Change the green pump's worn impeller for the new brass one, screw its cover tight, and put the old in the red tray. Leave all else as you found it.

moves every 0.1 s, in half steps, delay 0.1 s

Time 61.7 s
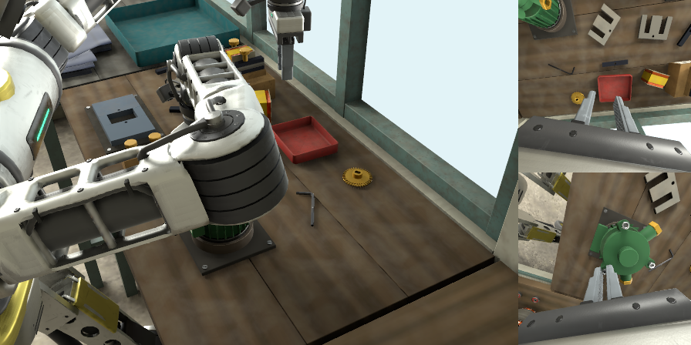C537 R478632414500600500539500592008e492569344 L510618483500600500488500599034e443565508

R503498500500382500500
R503498500502382499500
R501498502502382499500
R501498502502382499500
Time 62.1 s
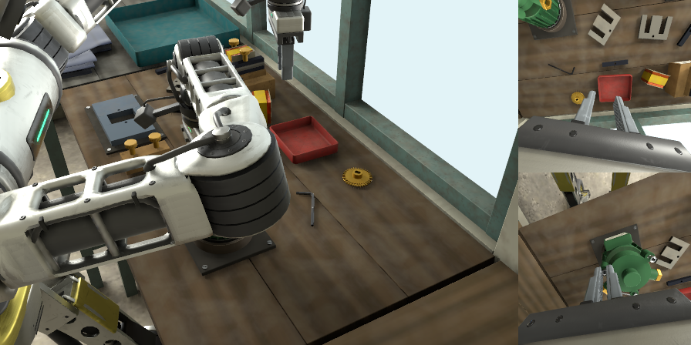C537 R478632414500600500454500589008e493573344 L510618483500600500488500599034e443565508

R501498502500380500500e501506502
R501498502500380500500
R501498502500390500500
R501498502502432499500
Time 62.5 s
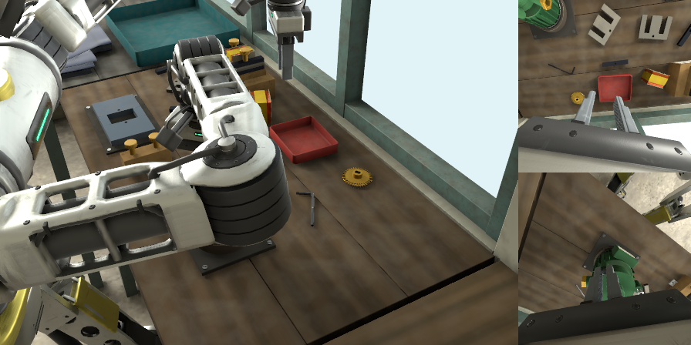C537 R478632414500600500402500521008e494575344 L510618483500600500488500599034e443564508

R501498502502474499500
hold
hold
R501498502500550500510
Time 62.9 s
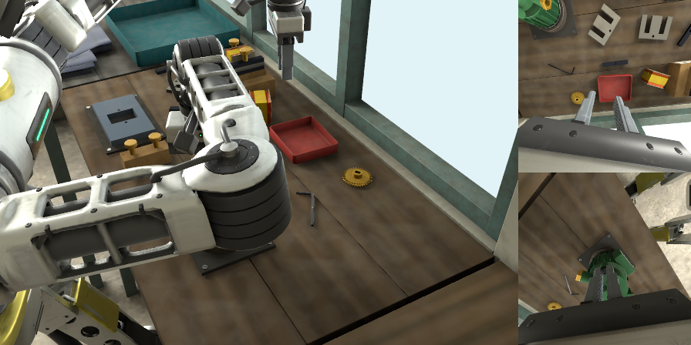C537 R479632414500600500400500500008e494576344 L510618483500600500488500599034e443564508

R501498502500600500507
R500500500500618500500
R499500498500620500500e497484500
R499500498500620500500
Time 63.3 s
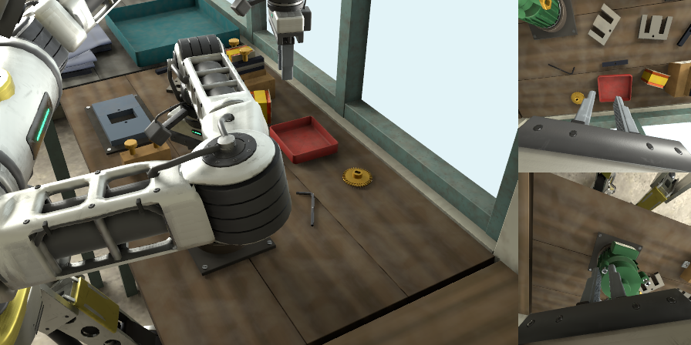C537 R479632414500600500423500563015e493575344 L510618483500600500488500599034e443564508

R500500500500618500500
R500500500500618500500e496480501
R500500500500618500500
R498500501500618500500
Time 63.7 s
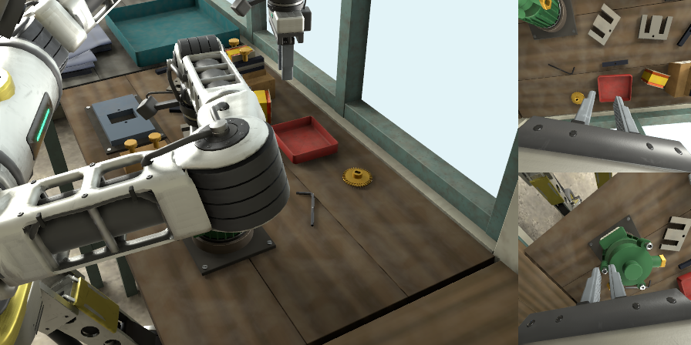C537 R479632414500600500501500600015e493571344 L510618483500600500488500599034e443565508

R500500500500620500500
R500500500500620500500e494478499
R500500500500618500500
R500500500502618499500
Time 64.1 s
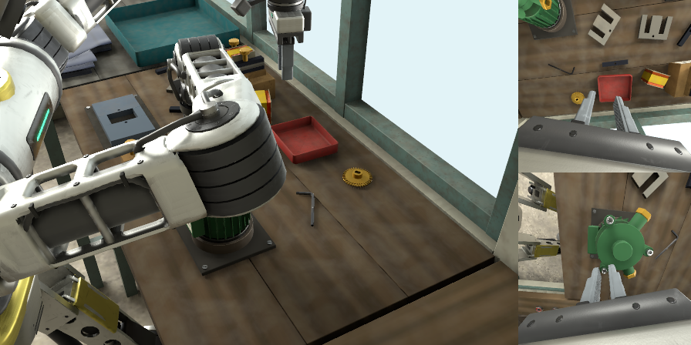C537 R479632414500600499578500563015e492567344 L510618483500600500488500599034e443565508

R500500500500618500500
R500500500500618500500e490472503
R500500500500620500500
R499498498500620500500
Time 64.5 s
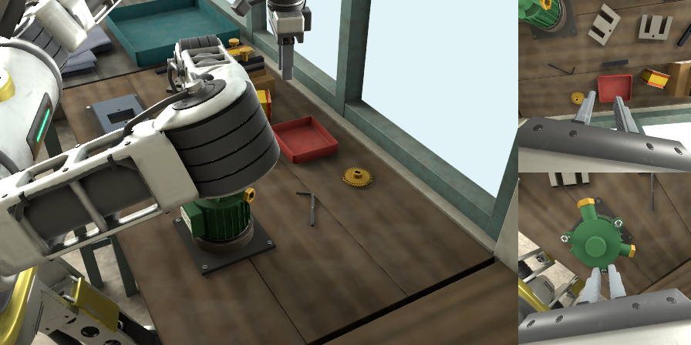C537 R479632414500600500598500479015e490562345 L510618483500600500488500599034e443565508

R499500498500618500500
R500500500500618500500
R500500500500618500500
R500500500500618500500e482464509
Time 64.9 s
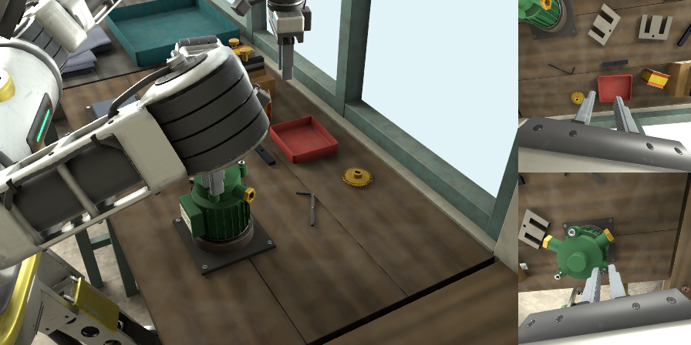C537 R479632414500600500546500411015e488557346 L510618483500600500488500599034e443565508

R500500500500602500485
R500500500500522500500
R500500500500432500500
R500500500500388500500
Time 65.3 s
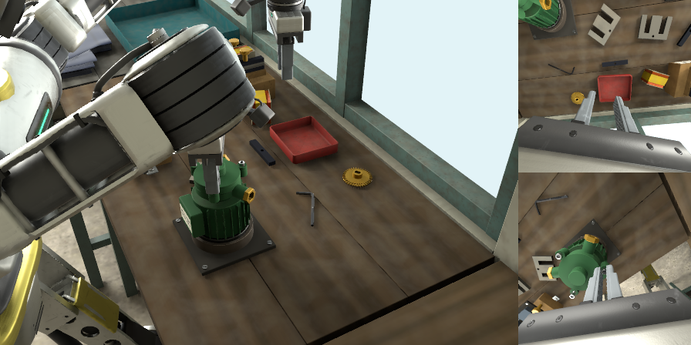C537 R479632414500600500508500400009e485552347 L510618483500600500488500599034e443565508

R500500500500382500500
R500500497500382500500
R500500497500382500500
R500500497500382500500
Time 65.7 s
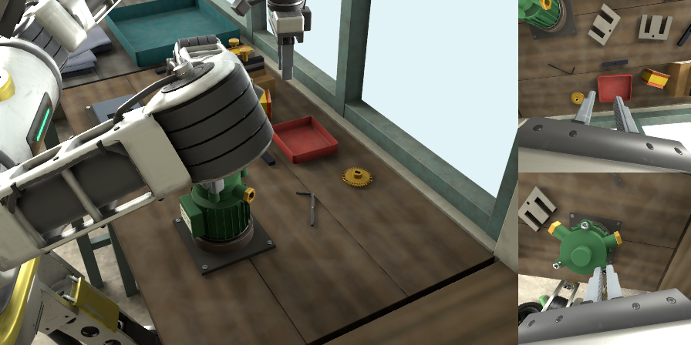C537 R479632414500600500582500443009e489558345 L510618483500600500488500599034e443565508

R500500497500382500500
R500500497500380500500e508520497
R500500497500380500500
R502500499500382500500
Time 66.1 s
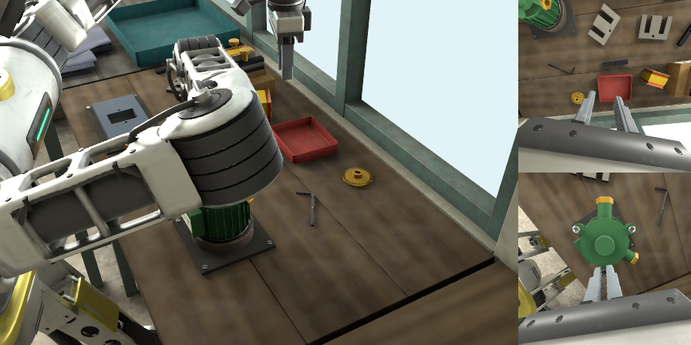C537 R479632414500600500596500528009e491564344 L510618483500600500488500599034e443564508

R502500499499382498500
R502500499499382498500
R502500499500382500500
R502500499500380500500
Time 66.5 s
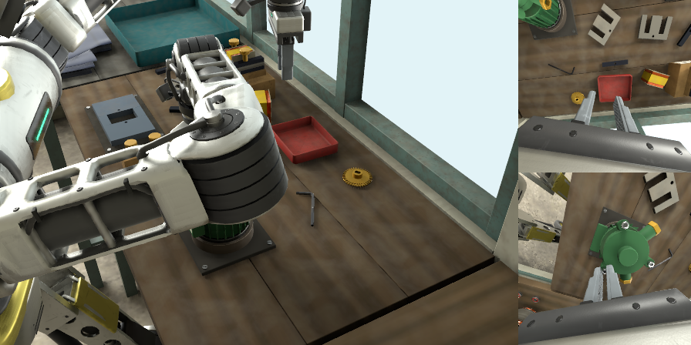C537 R478632414500600500540500592009e492569344 L510618483500600500488500599034e443564508

R502500499500380500500e502510499
R502500499500382500500
R502498499500382500500
R502498499500382500500
